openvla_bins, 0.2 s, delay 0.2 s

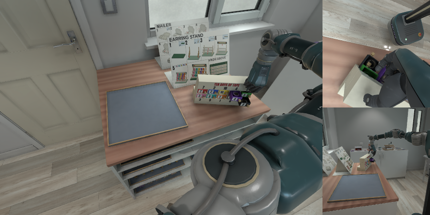R 437 -114 698, 4 16 99, -6 99 -15, 35, tips 16 13 124, 15 82 125, 6 44 75, -10 40 66, -21 39 60. Base. Head -50 48. Camera 1421, 0 -67 -74

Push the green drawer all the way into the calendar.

128 129 130 130 128 128 98 128 128 128 128 128 128 128 128 128 128 128 128 128 128 128 128 128 128 128 128
